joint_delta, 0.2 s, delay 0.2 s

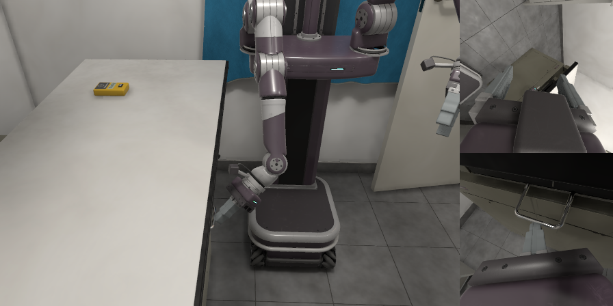R joints -6 73 59 19 92 -47 141, 559 -299 665, 39 -69 -61, -86 -50 1, 0. L joints 20 15 37 87 -113 -35 159, 546 243 972, 52 -37 -77, 62 -45 64, 93. Torso joints 680. Camera 1338 -237 1418, -83 -3 -56, -4 100 0

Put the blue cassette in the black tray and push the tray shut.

R483495500503512490504515 L501501500499500499499500
